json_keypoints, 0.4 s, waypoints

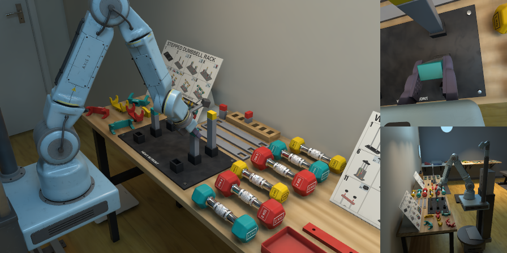R 494 -106 129, 59 0 -81, -1 -100 0, 29. Base. Camera -183 -962 745, 53 70 -47, 79 -61 -2
{"arm": {"points": [423.7, -106.0, 225.8, 494.5, -81.8, 128.8, 494.2, -130.9, 128.7]}, "base": [0.0, 0.0, 0.000]}

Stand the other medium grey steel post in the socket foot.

{"arm": {"points": [424.1, -105.5, 208.5, 494.9, -95.9, 111.6, 494.8, -116.1, 111.6]}}
